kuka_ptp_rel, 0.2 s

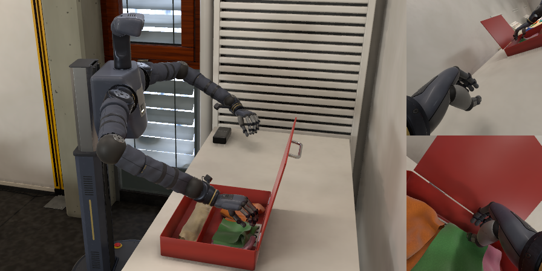R joints 67 83 -101 101 -23 -30 117, 561 -486 867, 50 -8 -86, 85 -14 51, 24, tips 15 27 124, 21 66 125, 4 66 125, -13 67 122, -28 69 110. L joints 75 63 -101 86 2 32 76, 585 231 907, 26 -54 -81, -50 64 -58, 19, tips 15 -30 124, 21 -63 126, 4 -63 125, -13 -64 122, -28 -66 109. Torso joints 679. Base. Camera 482 -1881 1747, -5 92 -38, 100 6 0

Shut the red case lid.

R: PTP_REL {A1 0.86, A2 1.45, A3 0.39, A4 1.96, A5 2.41, A6 -0.01, A7 -2.68}
R: GRIP(24.2)
